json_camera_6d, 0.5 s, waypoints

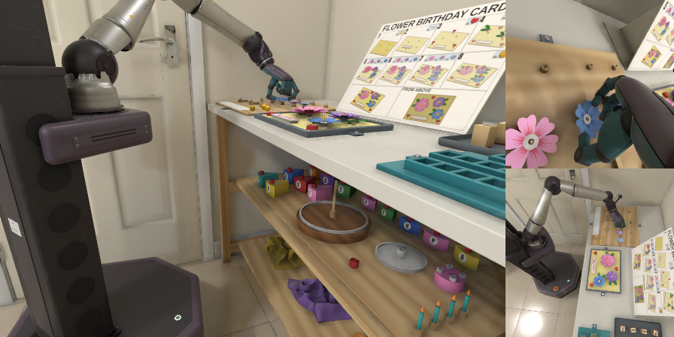R 110 -251 1080, 1 95 32, 92 12 -37, 28, tips 16 16 108, 17 74 109, 6 43 69, -10 41 62, -21 40 56. Base. Camera 901, 0 -95 -31
{"arm": {"position": [0.110, -0.251, 1.080], "rotation": [0.390, -0.293, 0.873, 0.921, 0.118, -0.372], "gripper": 0.028, "thumb": [0.016, 0.016, 0.108], "index": [0.017, 0.074, 0.109], "middle": [0.006, 0.043, 0.069], "ring": [-0.010, 0.041, 0.062], "little": [-0.021, 0.040, 0.056]}, "base": [0.000, 0.000, 0.000]}

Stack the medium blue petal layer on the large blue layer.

{"arm": {"position": [0.110, -0.273, 1.064], "rotation": [0.381, -0.292, 0.877, 0.924, 0.116, -0.363], "gripper": 0.013, "thumb": [0.016, 0.017, 0.108], "index": [0.018, 0.068, 0.107], "middle": [0.006, 0.043, 0.069], "ring": [-0.010, 0.041, 0.061], "little": [-0.021, 0.040, 0.056]}, "base": [0.000, 0.000, 0.000]}
